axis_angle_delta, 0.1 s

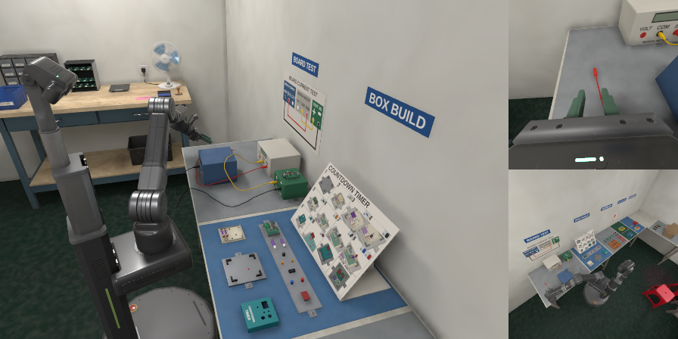R 549 544 936, 78 -20 -59, -24 -97 0, 30. Base. Camera -101 -1027 1715, 45 74 -50, 86 -52 1

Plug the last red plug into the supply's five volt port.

position: 5.1 -1.3 -0.5; rotation: 0.36 -0.66 0.66 0.3
base: 0.0 0.0 0.0
